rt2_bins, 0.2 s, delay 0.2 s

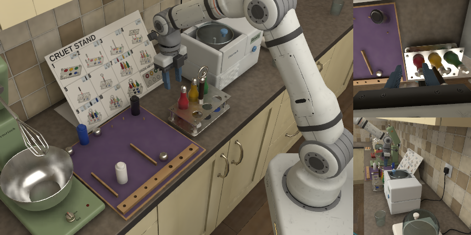R 464 -367 174, -8 7 -99, -66 -75 0, 46. Base. Camera 449 650 1011, 0 -71 -70, -100 -1 1

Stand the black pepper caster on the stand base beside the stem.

0 166 125 113 106 104 130 150 128 128 128
